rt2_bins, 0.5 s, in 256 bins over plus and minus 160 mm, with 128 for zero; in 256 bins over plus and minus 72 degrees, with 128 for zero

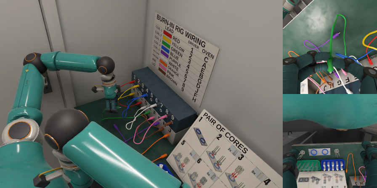R 197 -63 326, 1 0 -100, 0 100 0, 126, tips 0 -75 146, 12 74 147, -12 74 147. L 459 316 161, 10 -9 -99, 61 79 -1, 4, tips 0 12 129, 12 -9 129, -12 -10 130. Base. Camera 169 -317 840, 43 63 -64, 85 -52 6

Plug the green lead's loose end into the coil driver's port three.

0 128 128 128 128 128 128 0 128 128 128 128 128 128 128 128 128 188 174 138 129 128 163 255 128 127 127 128 129 128 128 128 128 128 128 128
